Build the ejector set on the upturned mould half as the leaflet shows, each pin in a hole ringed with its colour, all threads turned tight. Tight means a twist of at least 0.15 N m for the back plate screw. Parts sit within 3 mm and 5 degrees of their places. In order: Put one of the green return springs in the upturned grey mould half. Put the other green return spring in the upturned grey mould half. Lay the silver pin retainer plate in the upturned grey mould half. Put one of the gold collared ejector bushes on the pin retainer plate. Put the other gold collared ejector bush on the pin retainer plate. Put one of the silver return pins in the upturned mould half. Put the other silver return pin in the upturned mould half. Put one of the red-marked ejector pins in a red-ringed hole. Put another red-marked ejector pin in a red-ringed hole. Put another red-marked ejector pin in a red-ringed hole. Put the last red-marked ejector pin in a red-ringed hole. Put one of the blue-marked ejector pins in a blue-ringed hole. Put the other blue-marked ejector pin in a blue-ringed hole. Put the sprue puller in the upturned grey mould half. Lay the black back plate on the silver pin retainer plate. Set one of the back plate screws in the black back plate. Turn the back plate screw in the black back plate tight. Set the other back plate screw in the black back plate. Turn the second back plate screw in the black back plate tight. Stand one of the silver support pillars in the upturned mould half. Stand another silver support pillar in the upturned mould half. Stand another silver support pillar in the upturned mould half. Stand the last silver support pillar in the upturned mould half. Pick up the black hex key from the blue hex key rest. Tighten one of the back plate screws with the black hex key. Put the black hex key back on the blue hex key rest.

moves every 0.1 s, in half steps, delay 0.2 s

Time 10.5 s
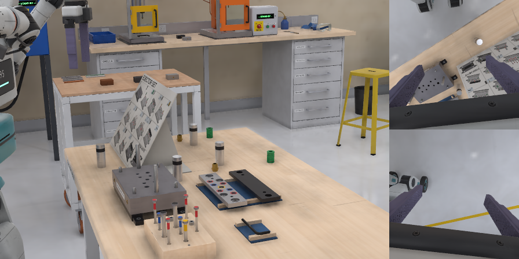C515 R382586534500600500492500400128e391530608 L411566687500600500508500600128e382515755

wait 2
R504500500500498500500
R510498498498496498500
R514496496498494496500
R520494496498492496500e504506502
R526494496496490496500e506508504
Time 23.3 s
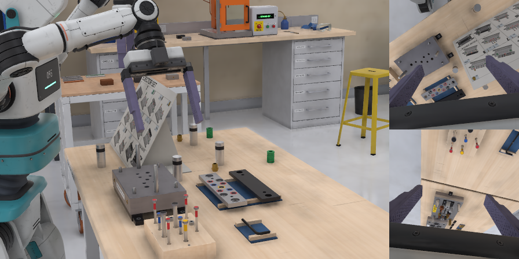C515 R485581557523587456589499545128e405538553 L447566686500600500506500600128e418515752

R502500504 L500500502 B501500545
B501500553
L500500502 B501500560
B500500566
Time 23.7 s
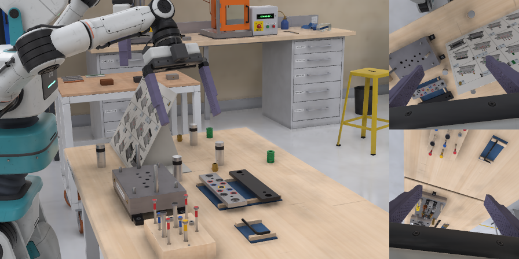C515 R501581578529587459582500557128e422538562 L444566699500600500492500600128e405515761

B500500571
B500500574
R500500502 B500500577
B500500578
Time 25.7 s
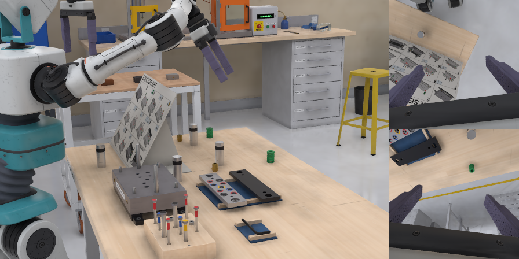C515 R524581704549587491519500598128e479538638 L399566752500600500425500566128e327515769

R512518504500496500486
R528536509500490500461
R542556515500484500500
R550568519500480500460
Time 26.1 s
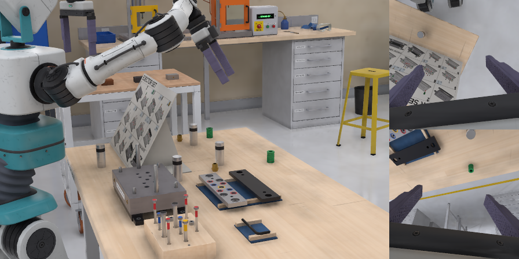C515 R527585705549587492516500599128e479540638 L399566752500600500425500566128e327515769

R554574521500478500500
R554574523500478498460
R556576523502478498465
R556576523502478500481
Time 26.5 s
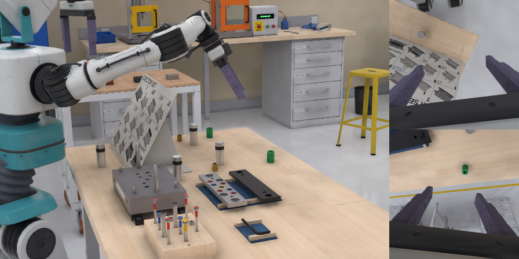C515 R537599709550587499502500600078e482546638 L399566752500600500425500566128e327515769

R556576523500478500500
R554576523500476498500e508530520
R554574523502476498500
R552574523502478500500
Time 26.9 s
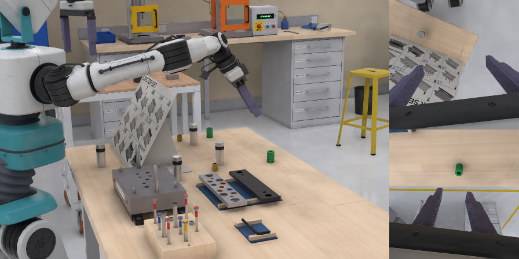C515 R551618715549587508483501598048e485556642 L399566752500600500425500566128e327515769

R544578519502482500500
R532574515502486498500
R518558510
R506540504
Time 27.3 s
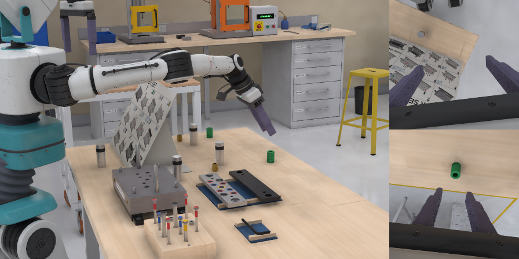C515 R560634719547587514470500596048e486563647 L399566752500600500425500566128e327515769

R500520502
hold
R500500500
hold
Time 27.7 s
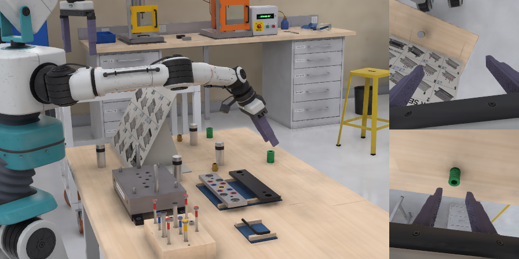C515 R561641720548586516469500595048e486568649 L399566752500600500425500566128e327515769

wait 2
R500514498500498502500
R500530496
R500538496
R500538498
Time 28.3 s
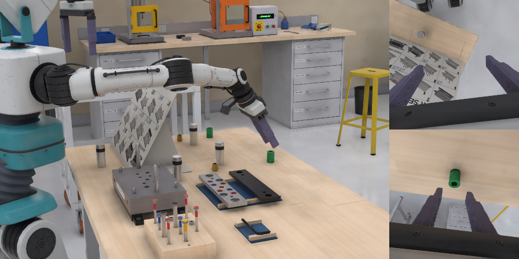C515 R561643719547587516468500595048e486568649 L399566752500600500425500566128e327515769

R500532500
R500526500
R500514500
R500506500
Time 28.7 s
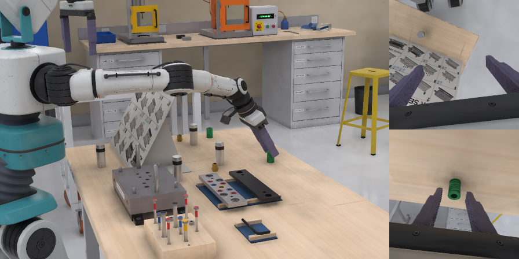C515 R561651719547587516468500595048e486572650 L399566752500600500425500566128e327515769

hold
R500500500500500500460
R500498500500500500460
R500498500500500500460
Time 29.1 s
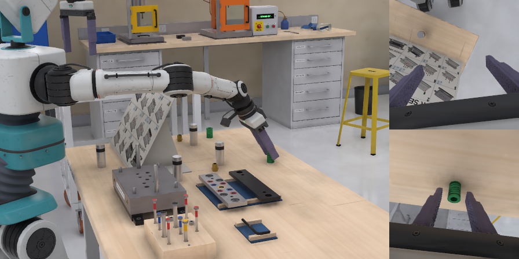C515 R561652719547587516468500595048e486573650 L399566752500600500425500566128e327515769

R500500500500500500460
R500500500500500500476
hold
R500498500
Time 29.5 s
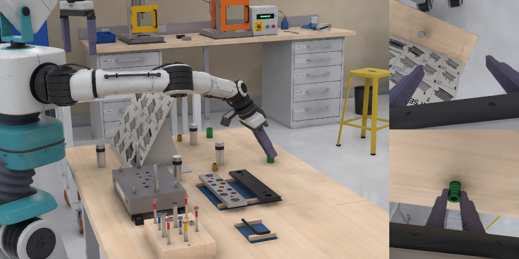C515 R561652719547587516468500595024e486573650 L399566752500600500425500566128e327515769

R500480500
R500458500
R500444500
R500440500
R500448500
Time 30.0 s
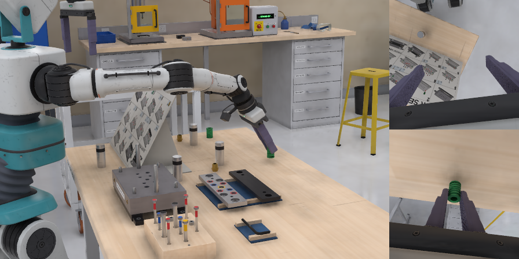C515 R561646719547587516468500595024e486571649 L399566752500600500425500566128e327515769

R500462500
R500480500
hold
hold
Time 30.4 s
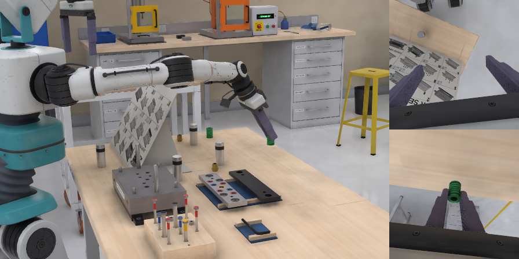C515 R561636719547587516468500595024e486566648 L399566752500600500425500566128e327515769

B500500499
B500500493
B500500483
B500500471
R502500496 L502500498 B500500459
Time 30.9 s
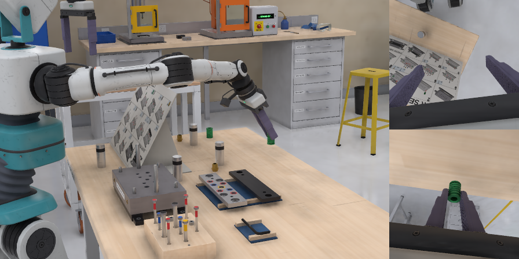C515 R562636717547587516469500595024e486566647 L399566752500600500425500567128e328515770

B500500449
R500498496 B500500441
B500500434
R500500498 B500500429
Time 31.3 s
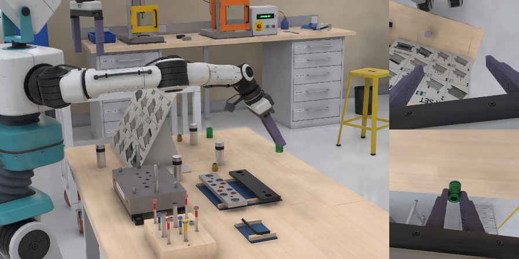C515 R566636692549587510480500598024e482566631 L409566746500600500434500575128e340515772

L500500498 B500500427
B500500426
B500500427
L500500500 B500500430
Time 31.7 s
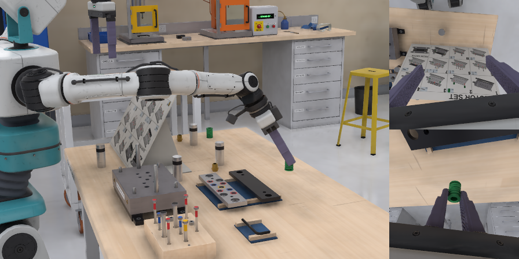C515 R566636645550587499502500600024e471566604 L424566733500600500451500587128e363515773

B500500435
B500500442
B500500451
R500498502 B500500462
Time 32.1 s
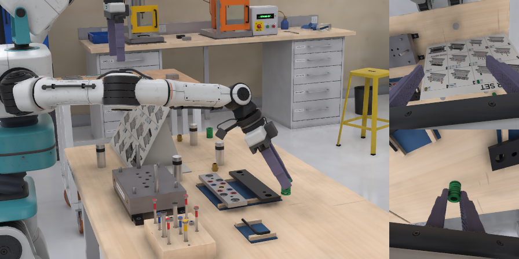C515 R556636600548587489523499597024e454566581 L436566716500600500472500596128e385515769

B500500473
R502498504 L500500502 B500500484
R502500504 L500500504
hold
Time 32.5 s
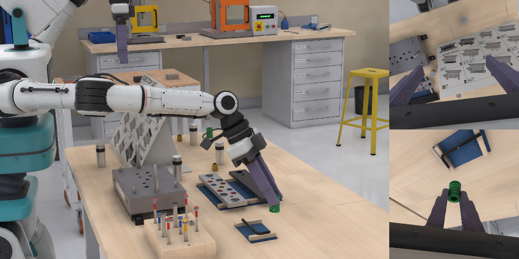C515 R545636576547587483535499594024e442566569 L441566705500600500484500599128e397515764

hold
hold
hold
R480492510500502500500
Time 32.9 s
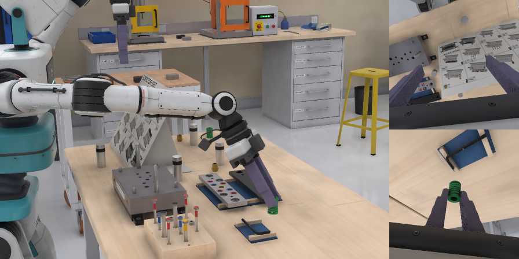C515 R545636575546587482536500593024e441566569 L442566705500600500485500599128e398515764

R456482523500506500500
R435474535500510500500
R421468541500512502500
R415466546500512502500
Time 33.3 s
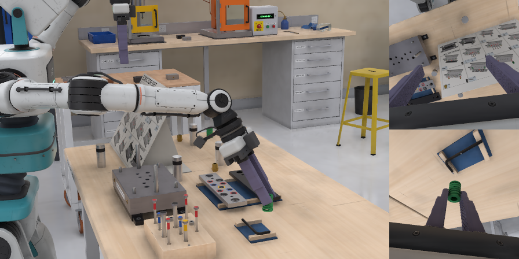C515 R540634577546587481538500592024e439564565 L442566705500600500485500599128e398515764

R413466546500512502500
R411466546500512502500
R411466546500512502500
R411464546500512502500e486476494
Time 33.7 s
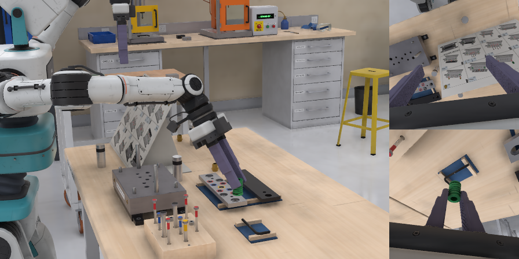C515 R522626587545586477546500589024e431559558 L442566705500600500485500599128e398515764

R411464548500514502500
R411466548500514502500
R411466548500512502500
R411464548500512502500
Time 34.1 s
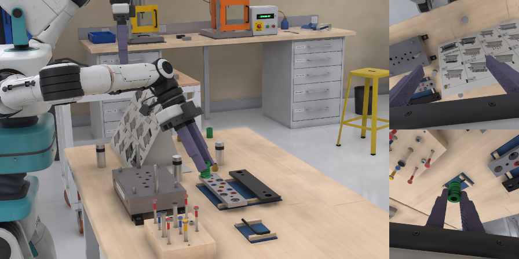C515 R502618597543586473554499584024e427555556 L442566705500600500485500599128e398515764

R413468548500512504500e508468520
R417480546500512504500e512468524
R425496539500512502500e514476524
R450518525
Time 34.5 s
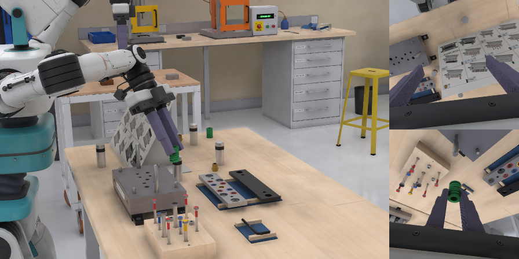C515 R482611607540586469562499579024e428550558 L442566705500600500485500599128e398515764

R478532512
R494524504
hold
hold
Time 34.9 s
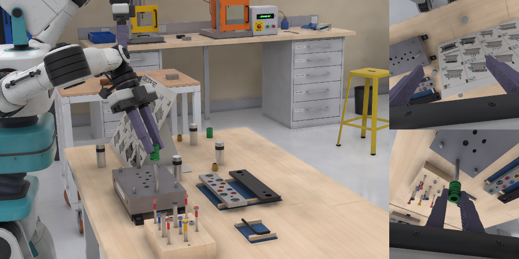C515 R471613613538586467566500575024e430548562 L442566705500600500485500599128e398515764

R500500500
R500502500
R500512500
R502524502
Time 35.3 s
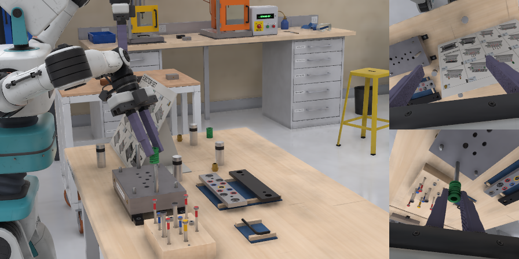C515 R471615613538587467566500575024e431548562 L442566705500600500485500599128e398515764

R502534502
R500544500
R500552500
R500556500
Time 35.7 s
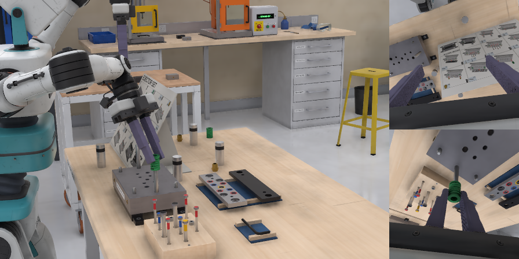C515 R472621613538587467566500575024e432550562 L442566705500600500485500599128e398515764

R498550500
R498538500
R498526500e504504504
R500518500
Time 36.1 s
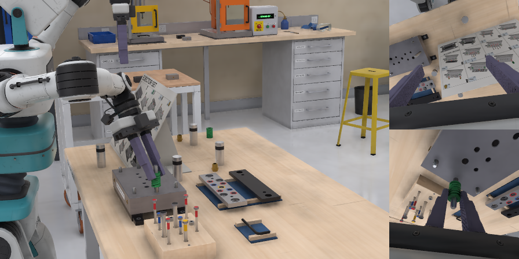C515 R472632613538586467566500575024e435555563 L442566705500600500485500599128e398515764

R500508500
R500502500
hold
hold
